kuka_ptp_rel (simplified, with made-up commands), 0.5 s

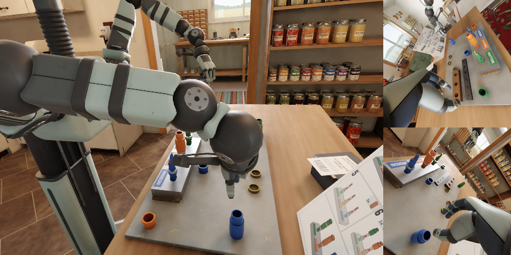R joints 121 34 40 70 25 -60 -112, 567 -216 142, -1 1 -100, 7 100 1, 33, tips 12 16 105, 20 62 105, 6 62 105, -8 34 55. L joints 169 22 -21 115 -26 -37 -65, 434 277 219, 0 1 -100, -57 82 1, 15, tips 13 -20 105, 12 -59 106, 5 -36 62, -8 -34 56. Torso joints 728. Base. Camera 582 -566 460, -23 86 -45, 97 22 -8

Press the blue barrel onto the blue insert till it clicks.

R: PTP_REL {A1 -5.04, A2 -0.93, A3 -1.10, A4 -4.89, A5 -3.23, A6 -1.50, A7 -1.52}
R: GRIP(33.0)
L: PTP_REL {A1 0.06, A2 -0.01, A3 -0.04, A4 0.06, A5 0.00, A6 0.01, A7 -0.03}
L: GRIP(15.1)
